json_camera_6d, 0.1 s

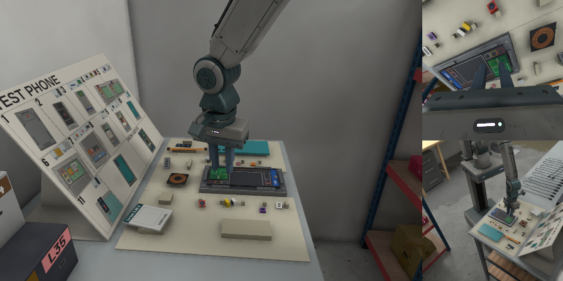R 26 58 655, 7 83 56, -91 -18 37, 23. Camera 390, -1 -90 -44
{"arm": {"position": [0.026, 0.058, 0.655], "rotation": [-0.403, 0.531, -0.745, -0.913, -0.175, 0.368], "gripper": 0.023}}

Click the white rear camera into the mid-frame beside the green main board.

{"arm": {"position": [0.030, 0.064, 0.638], "rotation": [-0.531, 0.557, -0.638, -0.838, -0.235, 0.492], "gripper": 0.023}}
